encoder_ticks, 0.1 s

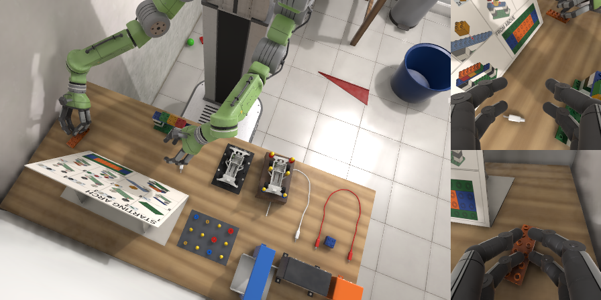R joints 40 -24 61 46 67 -63 37, 556 -400 33, 80 13 -59, 16 -99 0, 6, tips 18 -11 147, 18 11 147, -18 11 147, -18 -10 146. L joints -8 -32 73 60 63 -90 61, 513 -7 121, 31 -62 -72, -89 -45 0, 50, tips 18 33 147, 18 -33 147, -18 -34 147, -18 33 146. Torso joints 735. Base. Camera 784 248 1088, -33 -8 -94, -36 93 5
2508,1779,2739,2569,2810,1336,2469,6,18,-11,147,18,11,147,-18,11,147,-18,-10,146,1958,1688,2882,2730,2762,1020,2736,50,18,33,147,18,-33,147,-18,-34,147,-18,33,146,735,0,0,2048

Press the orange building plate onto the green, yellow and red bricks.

2528,1750,2747,2587,2822,1316,2459,6,18,-11,147,18,11,147,-18,11,147,-18,-11,147,1957,1688,2882,2729,2762,1020,2737,50,18,33,147,18,-33,147,-18,-33,147,-18,33,146,735,0,0,2048
